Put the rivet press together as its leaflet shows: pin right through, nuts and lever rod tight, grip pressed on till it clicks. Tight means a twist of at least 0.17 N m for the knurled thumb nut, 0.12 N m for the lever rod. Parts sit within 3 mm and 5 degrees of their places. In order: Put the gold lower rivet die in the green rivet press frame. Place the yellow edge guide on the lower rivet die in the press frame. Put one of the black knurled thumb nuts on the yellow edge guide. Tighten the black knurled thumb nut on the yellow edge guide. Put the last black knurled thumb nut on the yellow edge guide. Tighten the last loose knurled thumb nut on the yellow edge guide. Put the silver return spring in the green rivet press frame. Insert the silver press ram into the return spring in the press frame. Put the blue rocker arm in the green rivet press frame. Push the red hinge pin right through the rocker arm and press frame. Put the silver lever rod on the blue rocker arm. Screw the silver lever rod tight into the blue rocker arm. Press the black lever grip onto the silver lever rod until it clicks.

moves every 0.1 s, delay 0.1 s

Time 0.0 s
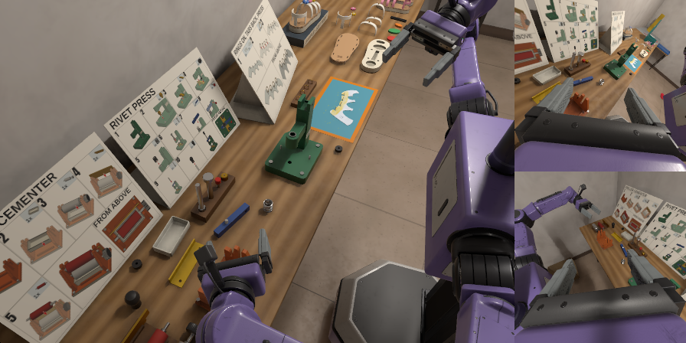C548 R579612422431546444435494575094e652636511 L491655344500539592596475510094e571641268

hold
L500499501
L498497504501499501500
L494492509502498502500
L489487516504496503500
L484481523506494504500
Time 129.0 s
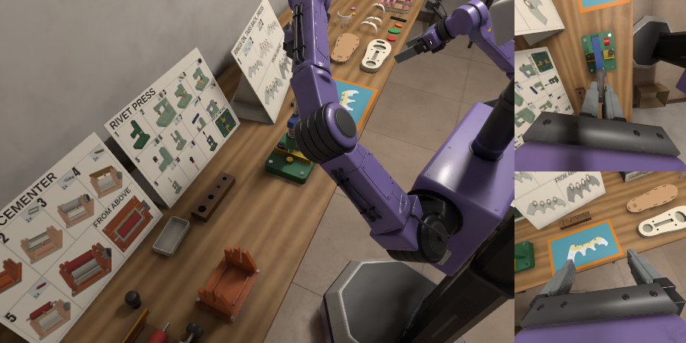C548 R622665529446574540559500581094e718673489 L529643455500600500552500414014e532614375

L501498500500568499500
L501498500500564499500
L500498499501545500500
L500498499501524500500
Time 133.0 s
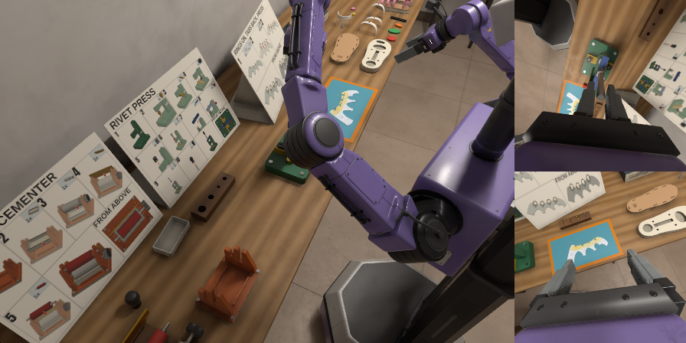C548 R622665529446574540559500581094e718673489 L530642455500600500400500507023e527622379

L500500500500453500500
L500500500500476499500
hold
hold
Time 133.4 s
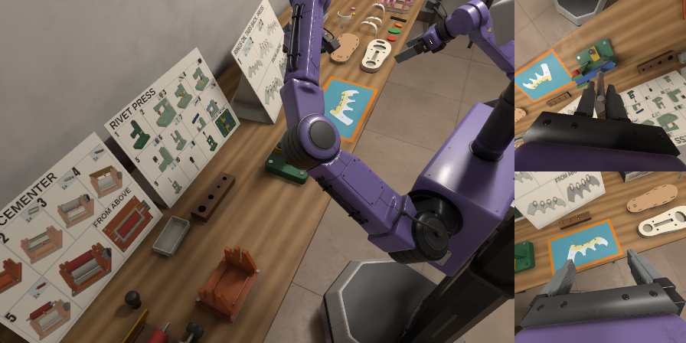C548 R622665529446574540559500581094e718673489 L530642455501600501410501456023e526624379

L500500499500500500500
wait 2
L500500500
hold
L500501500
L499502500
hold
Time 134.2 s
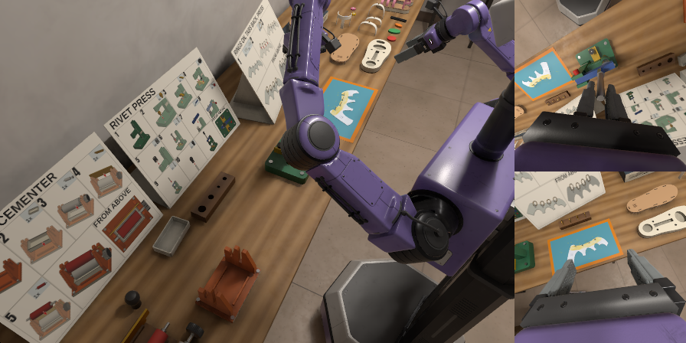C548 R622665529446574540559500581094e718673489 L530642455501600501410501456023e526624379

hold
L500500500
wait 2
L500501501500524501484
L500501501500548501500
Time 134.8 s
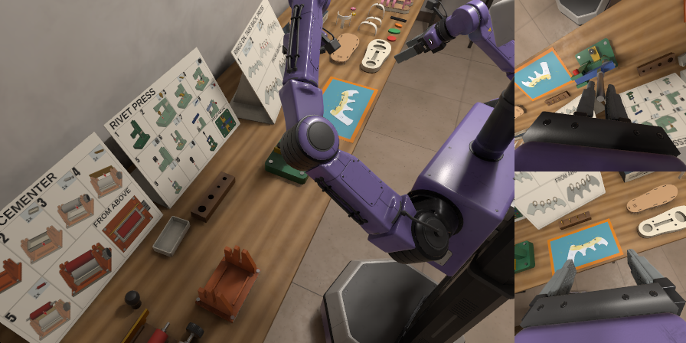C548 R622665529446574540559500581094e718673489 L530642455501600501410501456022e526624379

L500501501500566501500
L500501501500570501500
L500501501500570501500
L500501501500571501500
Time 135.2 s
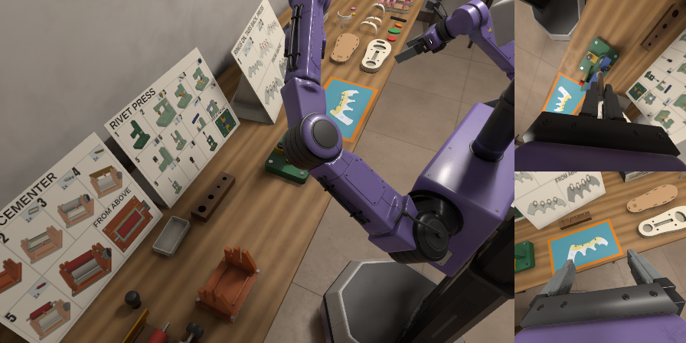C548 R622665529446574540559500581094e718673489 L530642455500600501404500529014e527621378

L500501501500571500500
L500501501500571500500
L500501501500571500500
L500501500501571501500
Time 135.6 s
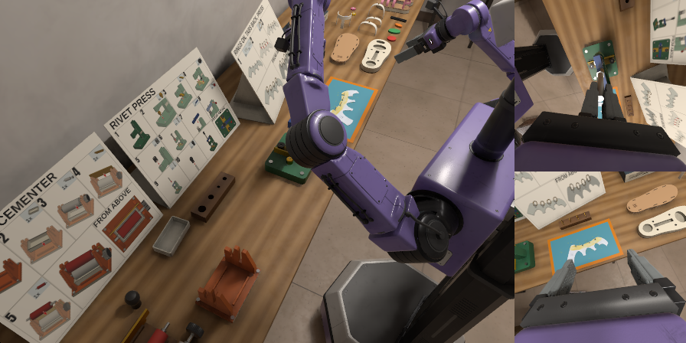C548 R622665529446574540559500581094e718673489 L529643455501600500458500591014e529619377

L500501500501571500500
L500501500500571500500
L500501501500571500500
L500501501500571500500
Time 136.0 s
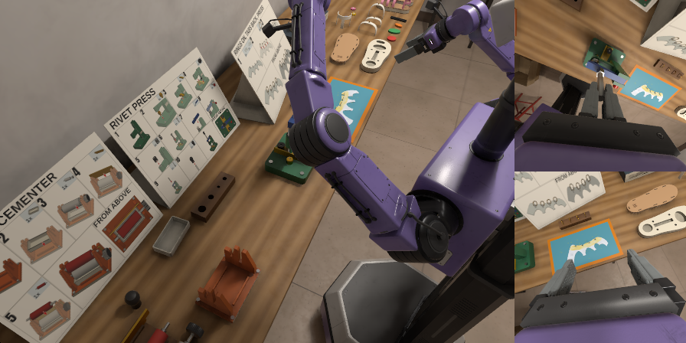C548 R622665529446574540559500581094e718673489 L530643455501600500541500591014e530617376

L501501500501571500500
L501501500501571500500
L500501501500571500500
L500501501500571500500
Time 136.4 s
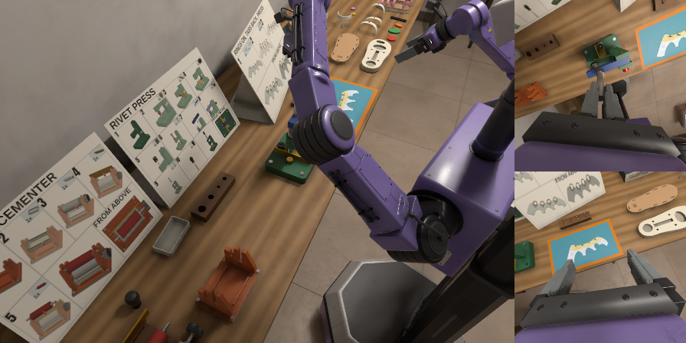C548 R622665529446574540559500581094e718673489 L530643455500600500596500529014e532615376

L500501501500571500500
L501501500500571500500
L500501501500571500500
L500501500500571500500
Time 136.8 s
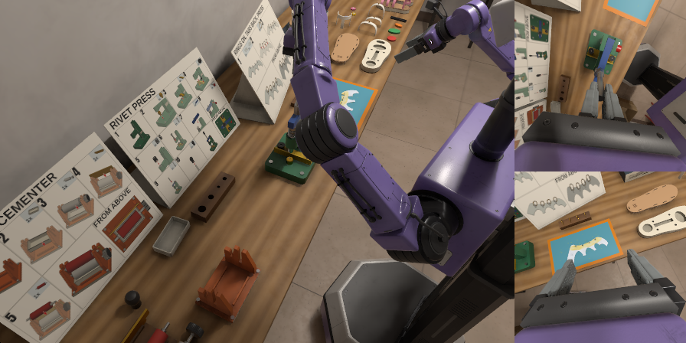C548 R622665529446574540559500581094e718673489 L530643455500600500585500448014e533614375

L500501501500571500500
L501501500500571500500
L500501500500571500500
L500501500500567500500
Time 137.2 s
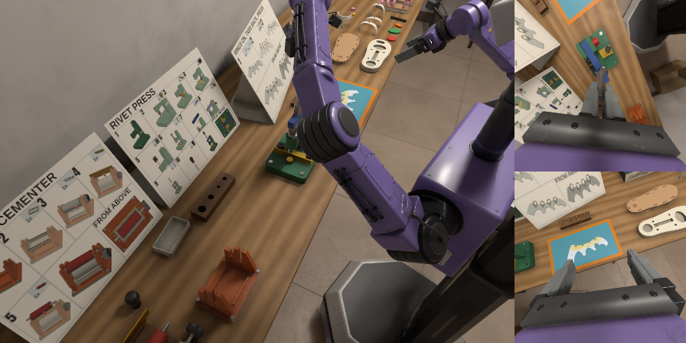C548 R622665529446574540559500581094e718673489 L529643455499600501517501401014e533613375

L500501501499547500500
L500501501499524500500
hold
hold
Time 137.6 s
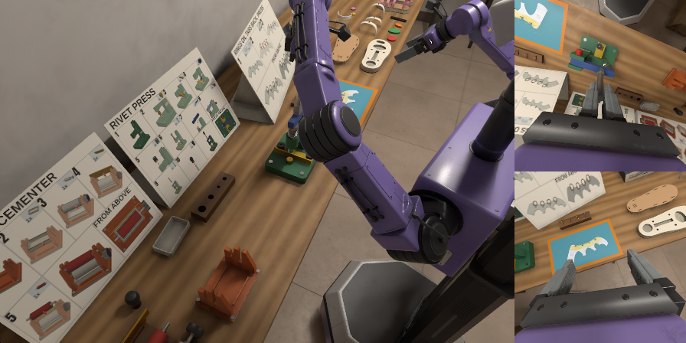C548 R622665529446574540559500581094e718673489 L529643455500600500466500406014e534613375

L500501500500500500500
hold
hold
L500502500500476499514
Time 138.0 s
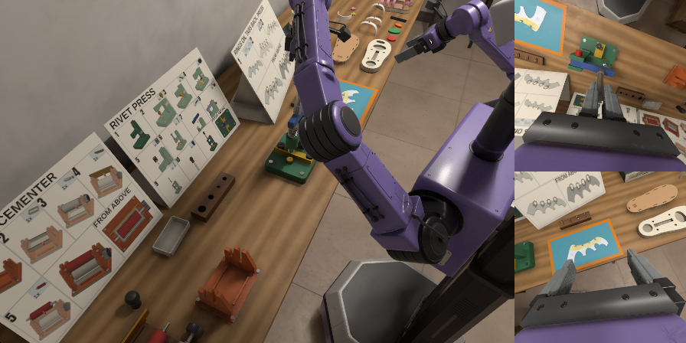C548 R622665529446574540559500581094e718673489 L529643455500600501465500406014e533613375

L500502500500452499509
L500502500500434499500e495506502
L500500500500430500500
L500500500500429500500
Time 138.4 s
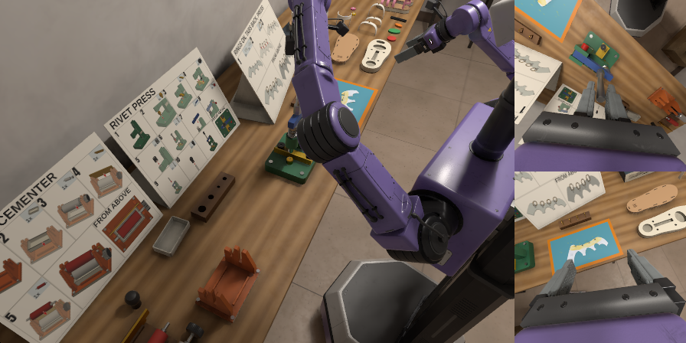C548 R622665529446574540559500581094e718673489 L530643455500600501518500402023e532614375

L500500500500429500500
L500500500500429499500
L500500500500429499500
L500500499500429499500
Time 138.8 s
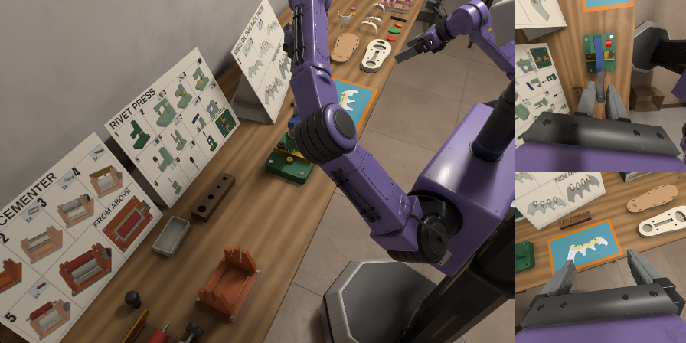C548 R622665529446574540559500581094e718673489 L530643455500600500586500449023e532615375

L500500499500429500500
L500500499500429500500
L500500500500429500500
L500500500500429500500
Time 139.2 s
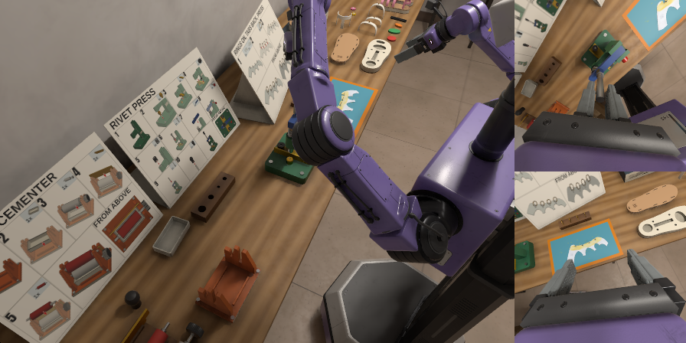C548 R622665529446574540559500581094e718673489 L530643455500600501595500531023e531616375

L500500500499429500500
L500500500500429500500
L500500500500429500500e495507503
L500500500500429500500
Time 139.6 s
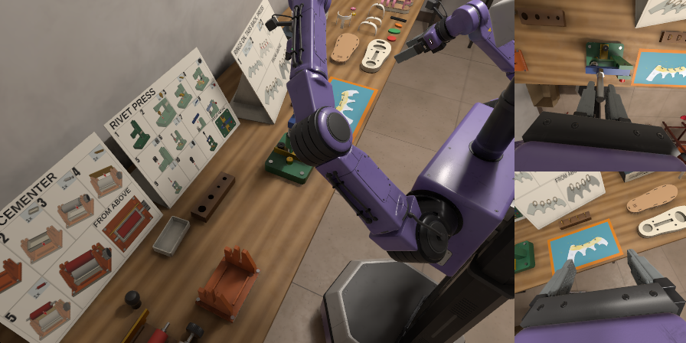C548 R622665529446574540559500581094e718673489 L530643455500600501540500592023e530618376

L500500500500429499500
L500500500500429499500
L500500500500430499500
L500500499500430500500
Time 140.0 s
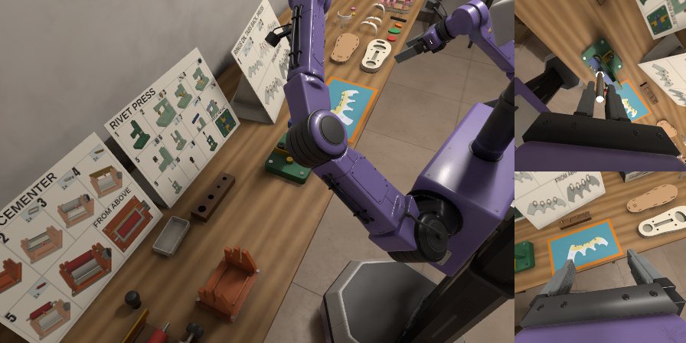C548 R622665529446574540559500581094e718673489 L530643455500600501457500590023e528620377

L500500499499429500500
L500500500499429500500
L500500500500429499500
L500500500500429500500
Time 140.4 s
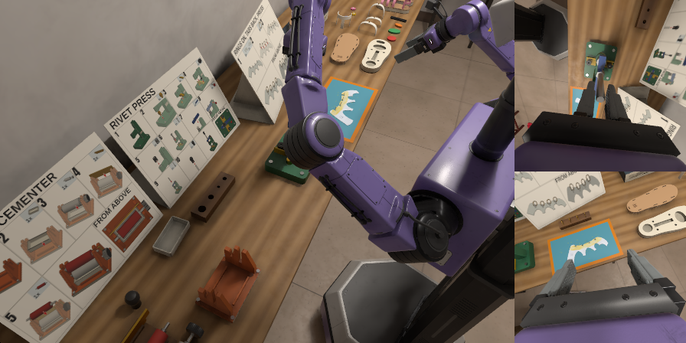C548 R622665529446574540559500581094e718673489 L530643455500600500404500528023e527622378

L500500500500433500500
L500500500500453500500
L501500500500476499500
hold
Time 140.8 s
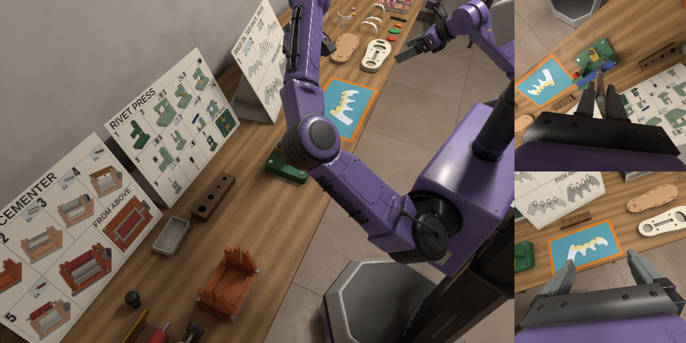C548 R622665529446574540559500581094e718673489 L530643455500600500409500459023e526624379

hold
L500500499500500500500
hold
L500500500
L500500500500504500484
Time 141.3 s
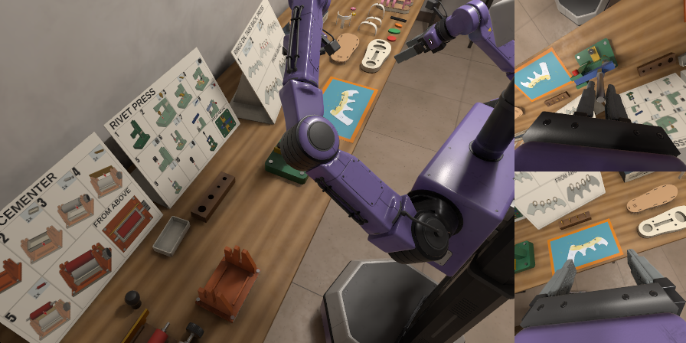C548 R622665529446574540559500581094e718673489 L530643455500600500410500456023e526624379

L500499500500524500500
L499499500501546501500
L500499500501563501500
L500499500501569501500
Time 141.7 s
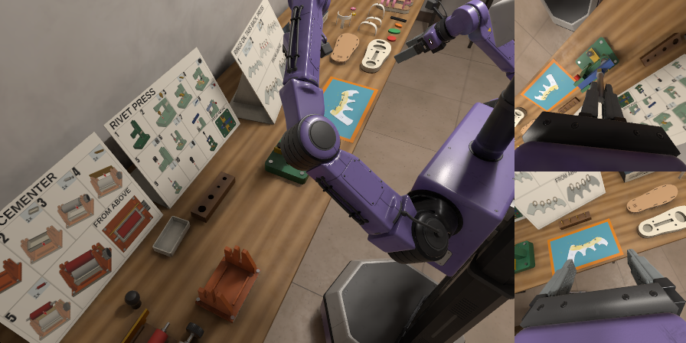C548 R622665529446574540559500581094e718673489 L529643455500600501400500497014e526623378

L500499500500571500500
L500499500500571500500
L500499500500571500500
L501499499501571500500
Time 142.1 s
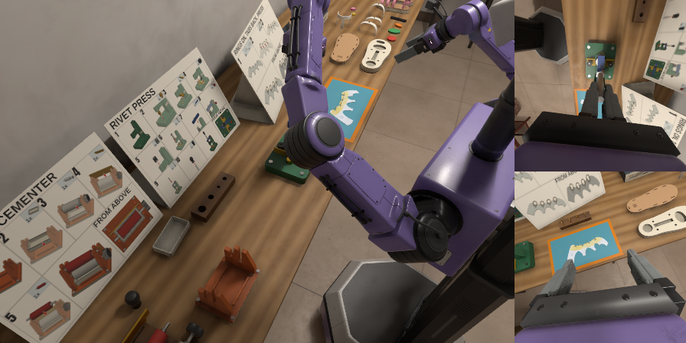C548 R622665529446574540559500581094e718673489 L529644455501600500432500573014e528620377

L501499499501571500500
L501499499500571500500
L500499500500571500500
L500499500500571500500
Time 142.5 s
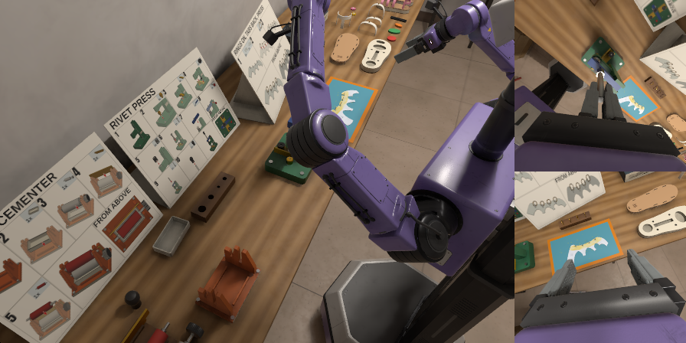C548 R622665529446574540559500581094e718673489 L529644455501600500510500599014e529618376

L500499500501571500500
L500499500501571500500
L501499500501571500500
L501499500500571500500
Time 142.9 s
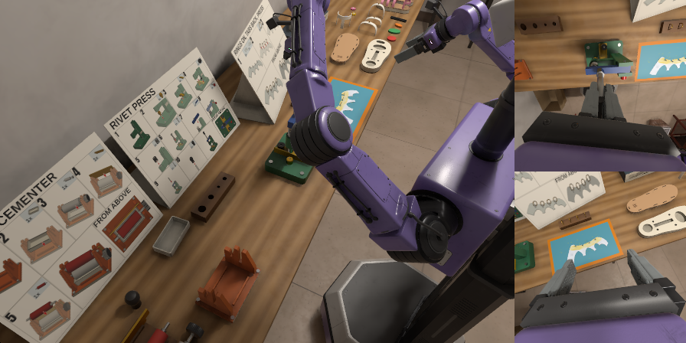C548 R622665529446574540559500581094e718673489 L529644455501600500582499558014e531616376

L501499500500571500500
L500499500500571500500
L500499499501571500500
L500499499501571500500
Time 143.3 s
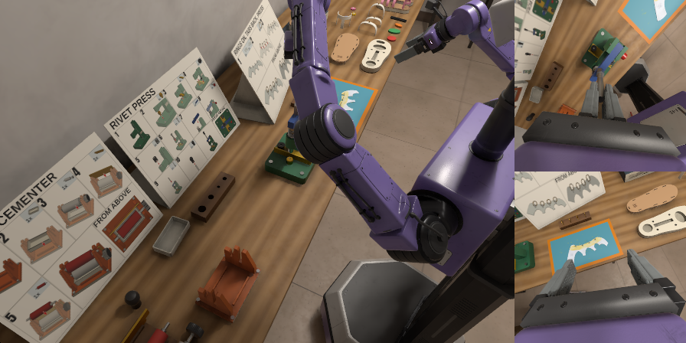C548 R622665529446574540559500581094e718673489 L529644455500600500597500477014e532615376

L500499500500571500500
L500499500500570500500
L501499500500570500500
L501499500500571500500
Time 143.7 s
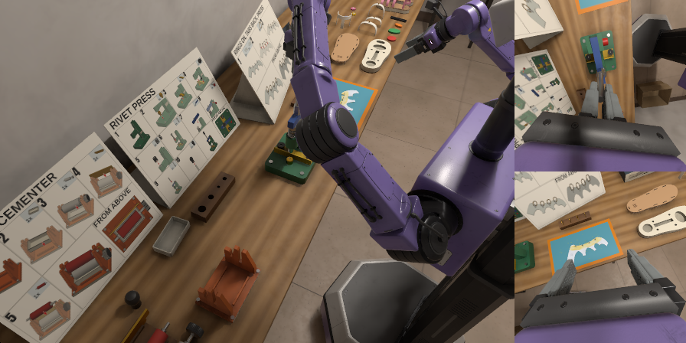C548 R622665529446574540559500581094e718673489 L529644455500600500547500412014e533614375

L500499500500571500500
L500499500500567500500
L500499499500547500500
L501499499500525500500
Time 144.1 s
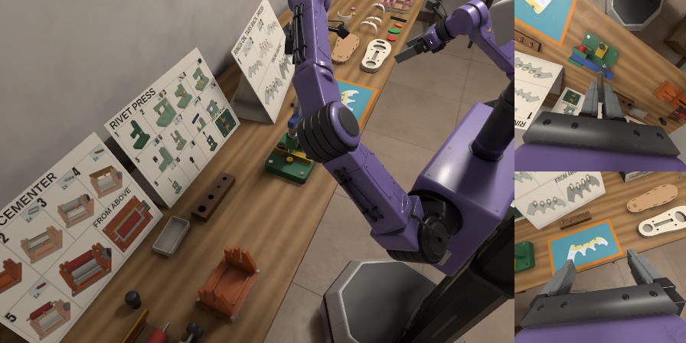C548 R622665529446574540559500581094e718673489 L529644455500600500472500404014e533613375

hold
hold
hold
hold
hold
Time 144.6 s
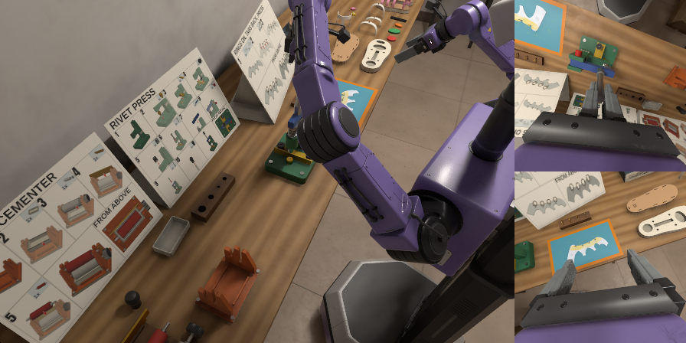C548 R622665529446574540559500581094e718673489 L529644455500600500465500406014e533613375

L500498499
L501497499
hold
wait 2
L500498499501500500514
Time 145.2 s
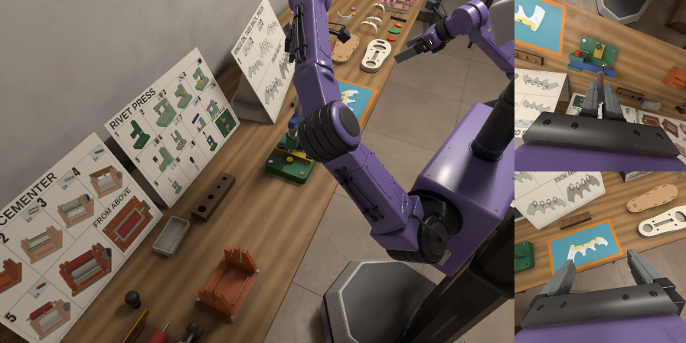C548 R622665529446574540559500581094e718673489 L530644455500600500466500406014e533613375

L500498499500500500509
hold
L500500500500500500500
L500501501500488500500
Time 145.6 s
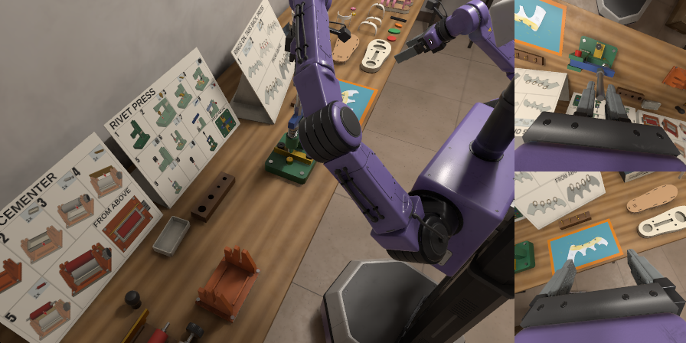C548 R622665529446574540559500581094e718673489 L530643455500600500466500406023e534613375

L500500500501465500500
L500499500501445500500
L500499499501434500500e495504500
L500500500500431500500
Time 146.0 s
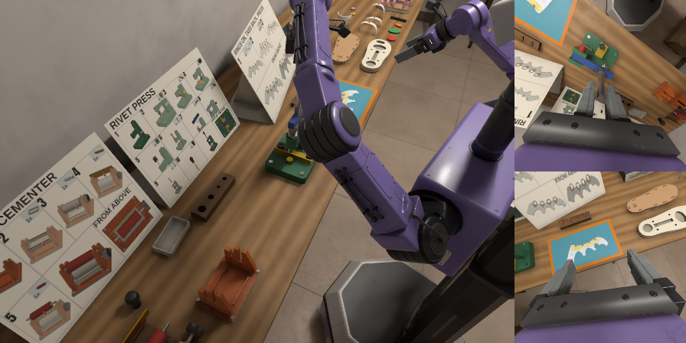C548 R622665529446574540559500581094e718673489 L530643455499600501507501400023e533613375

L500500500500430499500
L500500500500430499500
L500500500500430500500
L500500499500430500500
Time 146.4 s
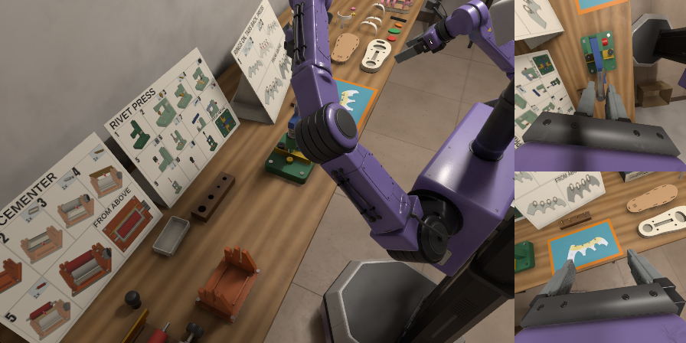C548 R622665529446574540559500581094e718673489 L530643455500600500579500438023e532614375

L500500499500430500500
L500500499500430500500
L500500500500430500500
L500500500500430500500
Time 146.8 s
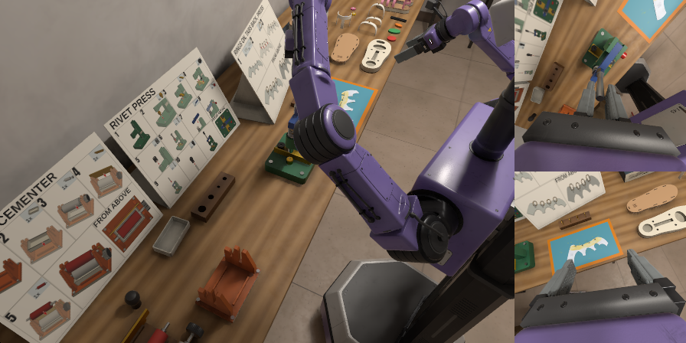C548 R622665529446574540559500581094e718673489 L530643455500600500598500518023e531615376

L500500500500430500500
L500500500500430500500
L500500500500430500500
L500500500500430500500
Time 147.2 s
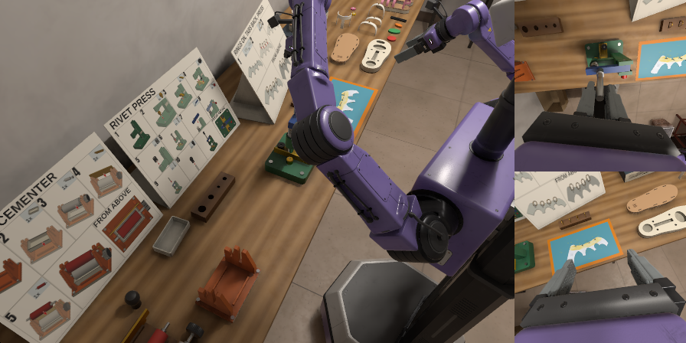C548 R622665529446574540559500581094e718673489 L530643455500600500553500585023e530617376

L501500500500430499500e495508503
L500500500500430499500
L500500500500430499500
L500500500499430500500
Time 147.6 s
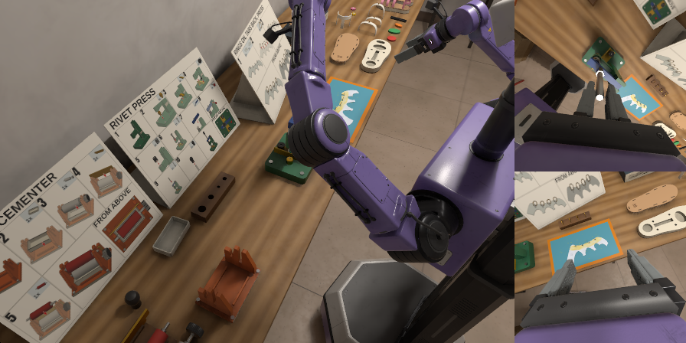C548 R622665529446574540559500581094e718673489 L530643455501600500472500596023e529619377

L500500499499430500500
L500500500500430500500
L500500500500430500500
L500500500500442500500
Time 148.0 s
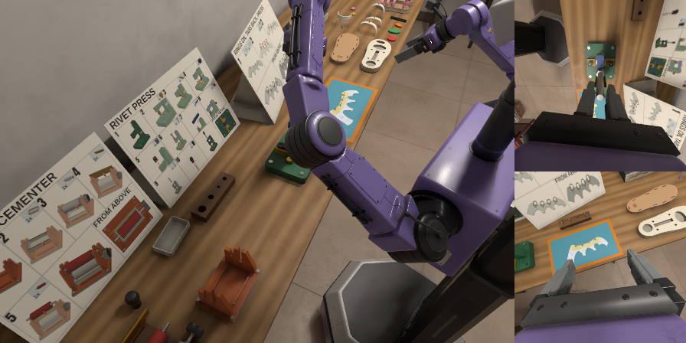C548 R622665529446574540559500581094e718673489 L530643455501600501410500543023e527621378

L500500500500465500500
L500500500500485500500
hold
hold
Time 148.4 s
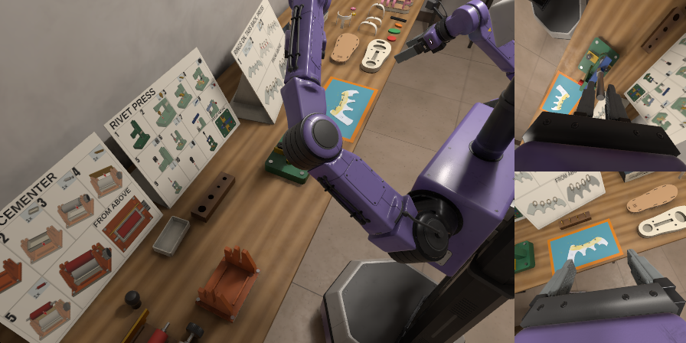C548 R622665529446574540559500581094e718673489 L530643455500600501400500503023e527622378

hold
hold
hold
L500501500
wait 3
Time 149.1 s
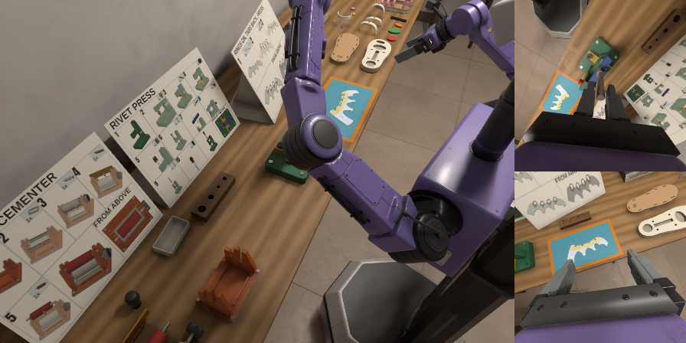C548 R622665529446574540559500581094e718673489 L530643455500600501400500503023e527622378

L500500500500500500484
hold
hold
hold
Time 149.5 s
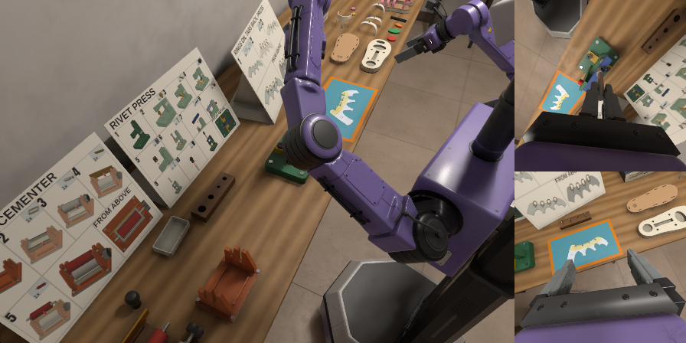C548 R622665529446574540559500581094e718673489 L530643455500600501400500503014e527622378

L500500500500504500500
L499500500500523500500
L499501500500544500500
L499501500500560500500
L500501500500566501500
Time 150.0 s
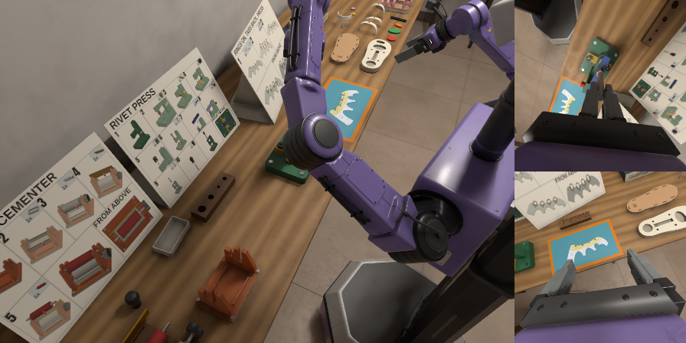C548 R622665529446574540559500581094e718673489 L530643455501600501406501534014e527621378

L499501500500568501500
L499501500500568501500
L499501500500568501500
L499501500500567501500
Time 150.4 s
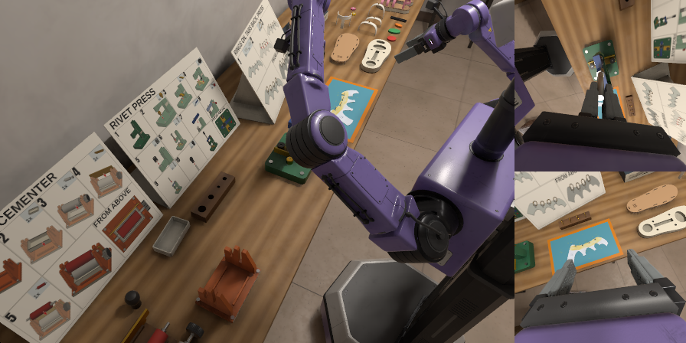C548 R622665529446574540559500581094e718673489 L530643455501600500459500591014e529619377

L499501500500567501500
L499501500500567500500
L499501501500568501500
L499501501500568501500
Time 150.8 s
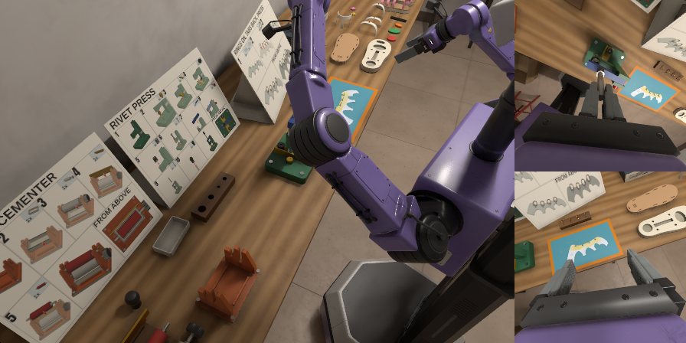C548 R622665529446574540559500581094e718673489 L529643455501600500538500593014e530617376

L500501501500568501500
L500501500500568500500
L500501500500568500500
L500501500500568500500
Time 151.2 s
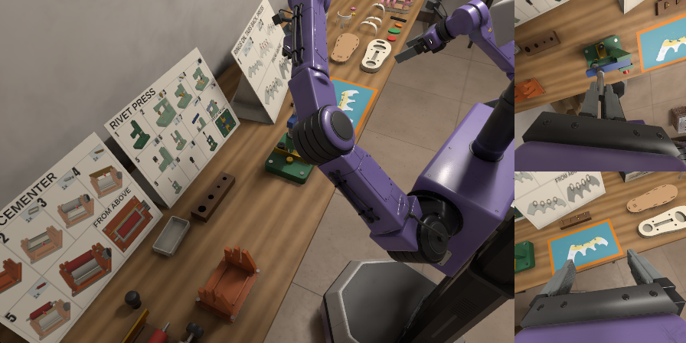C548 R622665529446574540559500581094e718673489 L529643455500600500593500536014e531615375

L501501501500568500500
L501501501500567500500
L501501501500567500500
L501501501500568500500
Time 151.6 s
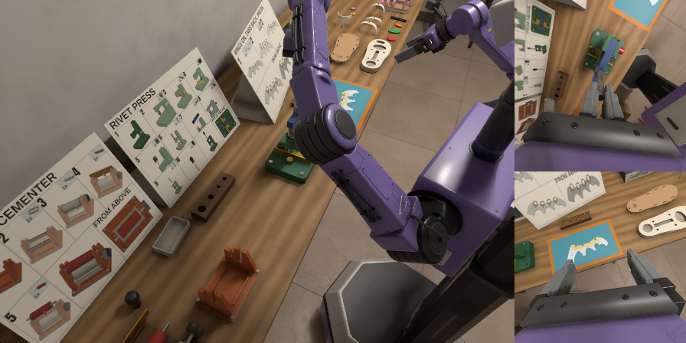C548 R622665529446574540559500581094e718673489 L529643455500600500591500457014e532614375

L501501501500568500500
L501501501500568500500
L501501501500568500500
L501501500500564500500
